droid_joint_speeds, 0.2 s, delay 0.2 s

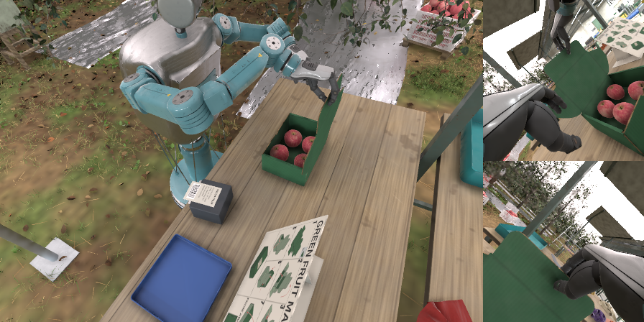R joints 116 19 -85 93 42 -78 74, 658 -25 327, 47 3 -88, 88 5 47, 0, tips 16 40 123, 22 53 125, 4 51 126. L joints 53 58 -28 138 49 -69 38, 508 190 217, 38 -18 -91, -82 38 -42, 59, tips 15 -10 124, 22 -84 125, 4 -84 125. Torso joints 211. Base. Camera 763 -667 810, -35 52 -78, 87 49 -6

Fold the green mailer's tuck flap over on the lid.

[-0.23, 0.08, -0.24, 0.32, -1.03, -0.04, 0.48, 1.00, 0.000, 0.000, 0.000, 0.000, 0.000, 0.000, 0.000, 0.000, 0.000, 0.00, -0.01, 0.00, -0.01, 0.00, 0.00, 0.00, 0.38, 0.000, 0.000, 0.000, 0.000, 0.000, 0.000, 0.000, 0.000, 0.000, 0.000, 0.000, 0.000, 0.00]
